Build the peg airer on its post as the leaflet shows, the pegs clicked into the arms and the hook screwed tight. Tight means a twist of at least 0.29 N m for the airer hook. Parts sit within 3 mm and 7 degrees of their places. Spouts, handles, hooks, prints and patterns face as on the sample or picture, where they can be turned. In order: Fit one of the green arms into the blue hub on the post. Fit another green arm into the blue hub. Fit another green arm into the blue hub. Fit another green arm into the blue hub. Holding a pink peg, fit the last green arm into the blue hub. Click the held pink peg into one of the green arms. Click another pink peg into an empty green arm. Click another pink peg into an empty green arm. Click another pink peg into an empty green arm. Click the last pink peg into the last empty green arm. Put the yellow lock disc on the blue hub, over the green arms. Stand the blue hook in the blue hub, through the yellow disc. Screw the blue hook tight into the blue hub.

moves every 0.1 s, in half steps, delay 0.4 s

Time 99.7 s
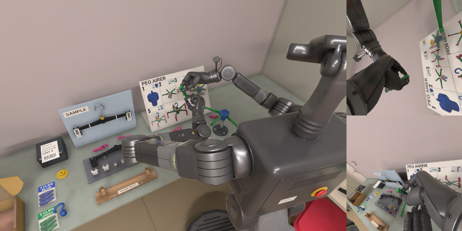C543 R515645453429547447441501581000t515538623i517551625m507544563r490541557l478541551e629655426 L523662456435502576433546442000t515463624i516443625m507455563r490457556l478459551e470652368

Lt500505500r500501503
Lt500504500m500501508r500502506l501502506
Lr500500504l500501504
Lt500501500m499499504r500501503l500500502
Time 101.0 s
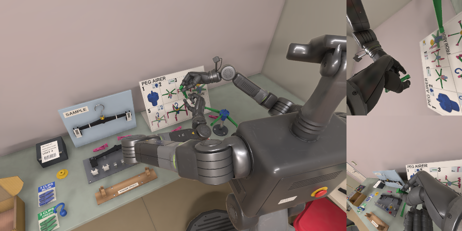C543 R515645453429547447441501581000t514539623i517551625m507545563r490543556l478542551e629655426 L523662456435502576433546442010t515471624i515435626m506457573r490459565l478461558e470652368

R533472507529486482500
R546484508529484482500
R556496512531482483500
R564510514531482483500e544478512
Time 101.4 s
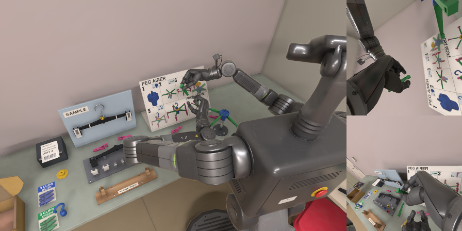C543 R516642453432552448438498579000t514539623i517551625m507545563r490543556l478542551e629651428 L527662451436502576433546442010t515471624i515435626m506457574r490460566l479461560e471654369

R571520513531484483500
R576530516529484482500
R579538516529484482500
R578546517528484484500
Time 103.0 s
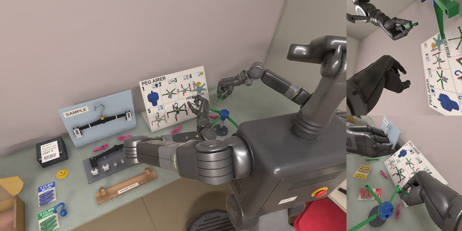C543 R569671468483598495407486535000t515539623i517551625m507545563r490543556l478542551e663647426 L528661451435502576433546442010t515471624i515435626m506457574r490460566l479461560e471654369

R504522498515492490500
R502512497507496495500
hold
hold
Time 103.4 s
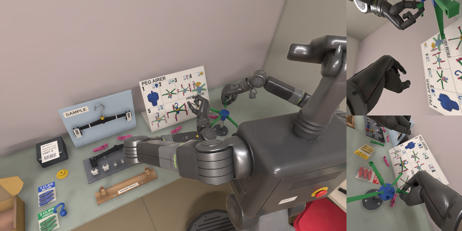C543 R576682470493599514403490523000t515539623i517551625m507545563r490543556l478542551e670649423 L528661451435502576433546442010t515471624i515435626m506457574r490460566l479461560e471654369

L501498498
hold
hold
hold
R499498497 L499498497
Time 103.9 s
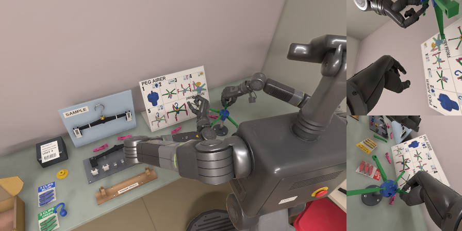C543 R577684470496598519402492520000t515539623i517551625m507545563r490543556l478542551e670649422 L528661451435502576433546442010t515471624i515435626m506457574r490460566l479461560e471654369

R497498498
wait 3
Rt507528487i506473486
R499498497499500502500
R498500496498502503500
R498502496
R498504496
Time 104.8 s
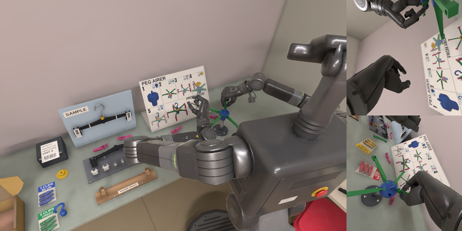C543 R576684470496598519402492520000t515539623i517551625m507545563r490543556l478542551e670649422 L528661451435502576433546442010t515471624i515435626m506457574r490460566l479461560e471654369

R498506499497500501500
R500508500493500500500
R502510501489500503500
R502510501487500502500
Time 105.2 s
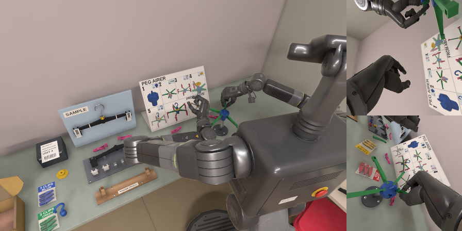C543 R576685470495598518403491521000t516539623i517551625m507545563r490543556l478542551e670650422 L528661451435502576433546442010t515471624i515435626m506457574r490460566l479461560e471654369

R500512500
R501514498496500500500
R499496497500500500500
R500496496
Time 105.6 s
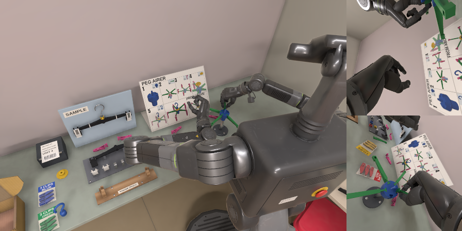C543 R576687470494599514403491521000t516539623i517551625m507545563r490543556l478542551e669651422 L528661451435502576433546442010t515471624i515435626m506457574r490460566l479461560e471654369

hold
hold
hold
hold
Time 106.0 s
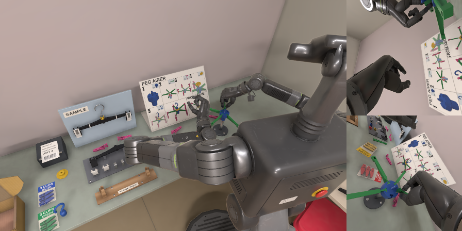C543 R576687470493599510403491521000t515539623i517551625m507545563r490543556l478542551e669651422 L528661451435502576433546442010t515471624i515435626m506457574r490460566l479461560e471654369

R500494496507498495500
R501490494516496493500
R500486493523496492500
R500484496523496492500
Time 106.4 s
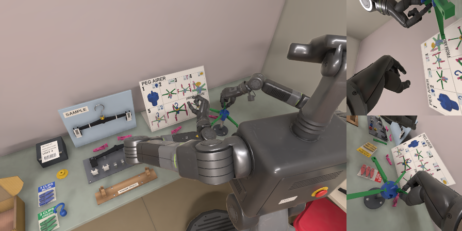C543 R576687470493599510403491521000t516539623i517551625m507545563r490543556l478542551e669651422 L528661451435502576433546442010t515471624i515435626m506457574r490460566l479461560e471654369

R498490496516498496500
R499498497
R499504497
hold
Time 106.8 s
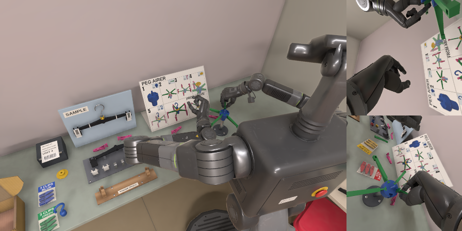C543 R576686470496599516402493519000t516539623i517551625m507545563r490543556l478542551e670650422 L528661451435502576433546442010t515471624i515435626m506457574r490460566l479461560e471654369

hold
hold
hold
R500498500496500500500
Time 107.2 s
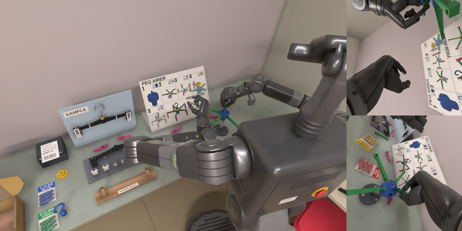C543 R576685470498597526402493518000t516539623i517551625m507545563r490543556l478542551e670650422 L528661451435502576433546442010t515471624i515435626m506457574r490460566l479461560e471654369

R500498500494500499500
R500500500
R499504497497500501500
R501506498495500501500
R500508500492500502500
R500508500490502501500
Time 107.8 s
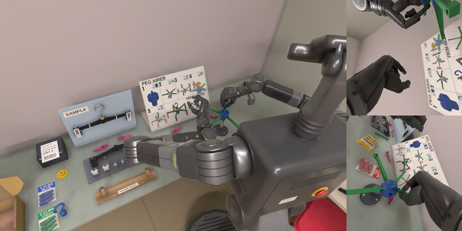C543 R576685470498597523402494518000t516539623i517551625m507545563r490543556l478542551e669650423 L528661451435502576433546442010t515471624i515435626m506457574r490460566l479461560e471654369

R500510500489502503500
R502510501492500502500
R503510499
R501510498
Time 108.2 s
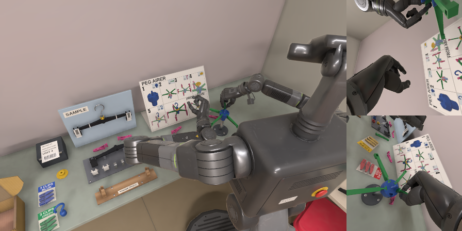C543 R576687470498598520402494518000t516539623i517551625m507545563r490543556l478542551e669650423 L528661451435502576433546442010t515471624i515435626m506457574r490460566l479461560e471654369

R501510498
R501510498
hold
R499502497
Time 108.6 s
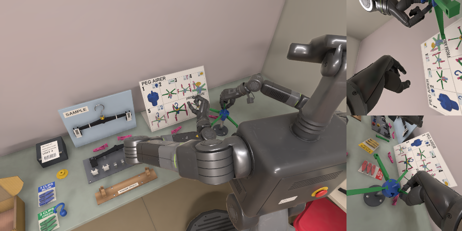C543 R576689470497599514402494519000t516539623i517551625m507545563r490543556l478542551e668651423 L528661451435502576433546442010t515471624i515435626m506457574r490460566l479461560e471654369

hold
hold
hold
hold
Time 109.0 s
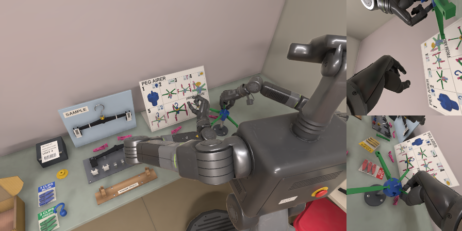C543 R576691470497599514402494519000t516539623i517551625m507545563r490543556l478542551e668652422 L528661451435502576433546442010t515471624i515435626m506457574r490460566l479461560e471654369

Rt504523490i504478489
Rt502509497i502491497
Rt500499500i500501500
Rt500499500
Rt500499500i499501500
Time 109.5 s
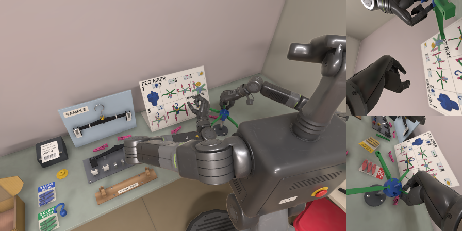C543 R576691470497599514402494519000t516539623i517551625m507545563r490543556l478542551e668652422 L528661451435502576433546442010t515471624i515435626m506457574r490460566l479461560e471654369

Rt501498500i500502500
R501498498t501495500i499506500m500500501r500499501l500500501
Rt500490500i498513499m500499505r500498504
Rt499493501i498511500m500499504r500499503l501498505
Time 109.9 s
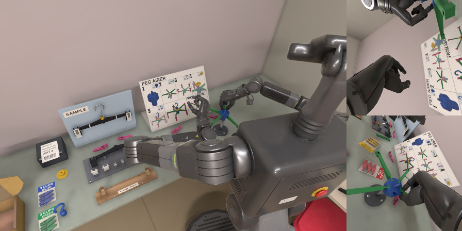C543 R576691470497599514402494519000t515536624i517553626m507545563r490543556l478542551e668652422 L528661451435502576433546442010t515471624i515435626m506457574r490460566l479461560e471654369

Ri499507500m500499507r500498506l500499503
Rr500499505
Rm500501504r500500504l501498503
Rm500500502r500500502l501498503
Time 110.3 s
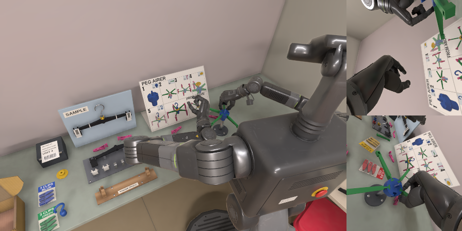C543 R576691470497599514402494519005t516531624i516559625m507544564r490542557l478542552e668652422 L528661451435502576433546442010t515471624i515435626m506457574r490460566l479461560e471654369

Rm499500502r500500502l501499503
Rm499500502
R501490498m500500502r500500502l500500501
R499480497m500500502l500500501
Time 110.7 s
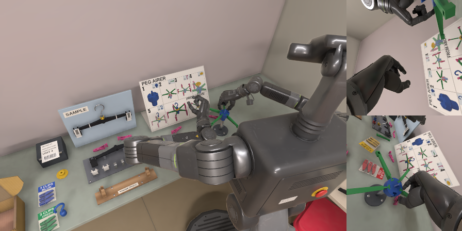C543 R576691470497599514402494519013t515527625i515566625m507544571r490541564l479539557e668652422 L528661451435502576433546442010t515471624i515435626m506457574r490460566l479461560e471654369

R499462497
R502446497
R514440499500506500500
R529446503499512502500
R535458504500516504500
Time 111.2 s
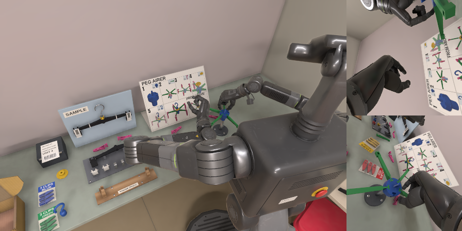C543 R576691470497599514402494519013t515527625i515566625m506543573r490540566l479539559e668651422 L528661451435502576433546442010t515471624i515435626m506457574r490460566l479461560e471654369

R535466504500514504500
R524478502501510503500
R512488500
hold
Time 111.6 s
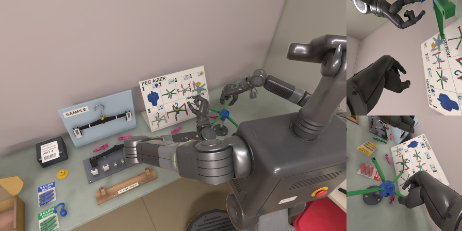C543 R578681470497599514402494521013t515527625i515566625m506543574r490541566l479539559e671647423 L527661451435502576433546442010t515471624i515435626m506457574r490460566l479461560e471654369

hold
hold
hold
B499498496
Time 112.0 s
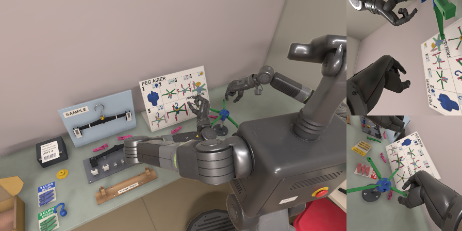C543 R584676471496599515405491529013t515527625i515566625m506543574r490541566l479539559e675646422 L528661451435502576433546442010t515471624i515435626m506457574r490460566l479461560e471654369

B497492483
B495485468
B493481460
B494484466
B497492482
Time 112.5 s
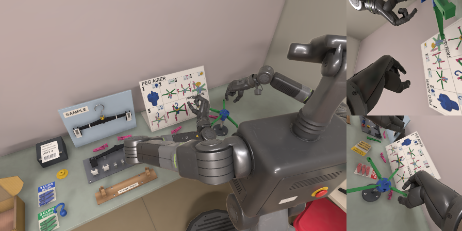C543 R584676471496599515405492529013t515527625i515566625m506543574r490541566l479539559e675646422 L528661451436502576433546442010t515471624i515435626m506457574r490460566l479461560e472654369

hold
hold
hold
hold
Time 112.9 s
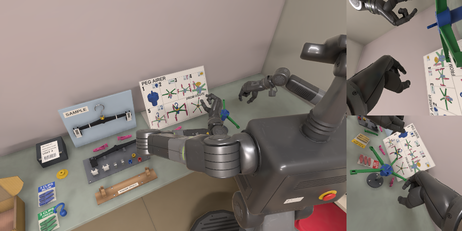C543 R602676470497599515408492538013t515527625i515566625m506543574r490541566l479539559e690646411 L544661455443502582428546448010t515471624i515435626m506457574r490460566l479461560e482654379

hold
hold
hold
hold
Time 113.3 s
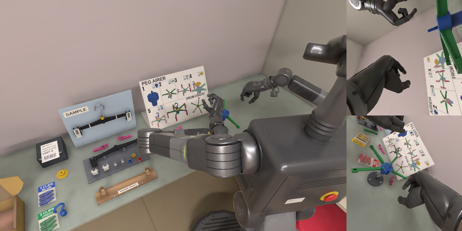C543 R604675470498599515408492539013t515527625i515566625m506543574r490541566l479539559e690646411 L546662455444502583427546449010t515471624i515435626m506457574r490460566l479461560e482654380

hold
hold
R501494498500506504500t500498500i500502500
R501492498498514511500t500494500i500506500
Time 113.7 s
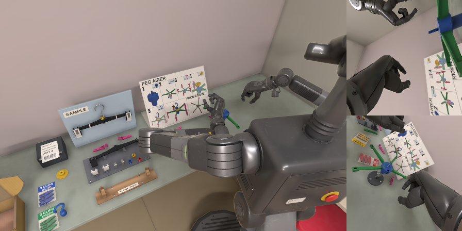C543 R605676470497599515408492539013t515527625i515566625m506543574r490541566l479539559e691646411 L548661455444502583427546449010t515471624i515435626m506457574r490460566l479461560e483654380

R498496499498524520500
R496504500496528523500
R493516500495530525500i500501500
R489524503492532526500
